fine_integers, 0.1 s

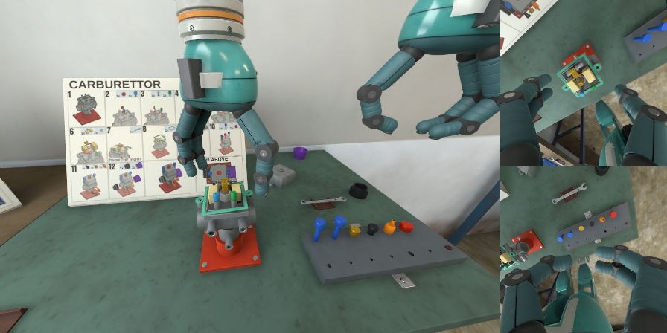R 372 -241 217, 0 1 -100, -35 -94 -1, 30, tips 0 -24 129, 12 23 131, -12 23 130. L 400 -10 163, 1 -1 -100, -62 -78 0, 95, tips 0 56 146, 12 -55 147, -12 -56 147. Base. Head -9 29. Camera 198 -14 283, 87 -13 -48, -15 -99 0
37225,-24133,21667,-30855,5497,-48,2981,0,-2382,12932,1152,2321,13090,-1151,2296,13047,39975,-968,16315,29626,-10296,158,9456,0,5625,14581,1152,-5531,14665,-1151,-5551,14670,0,0,0,-1498,4999

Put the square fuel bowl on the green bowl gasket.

37240,-24103,21647,-30854,5496,-46,2992,0,-2369,12928,1152,2348,13062,-1152,2249,13038,40182,-1021,16457,28985,-11953,95,9461,0,5636,14580,1152,-5518,14678,-1151,-5586,14660,0,0,0,-1472,4990
